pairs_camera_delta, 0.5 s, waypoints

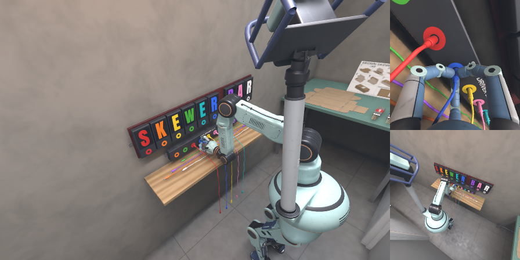R 47 80 1292, -62 -34 71, 60 -78 14, 7, tips 0 -9 131, 10 6 131, -11 6 132. Base. Camera 1661, -10 -82 -56

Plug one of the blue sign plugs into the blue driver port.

position x=+0 y=+0 z=+0 grip=-3 thumb thumb_x=+0 thumb_y=+16 thumb_z=-13 index index_x=-21 index_y=-12 index_z=-20 middle middle_x=+23 middle_y=-13 middle_z=-22 | base forward=+0 left=+0 turn_left=+0.0
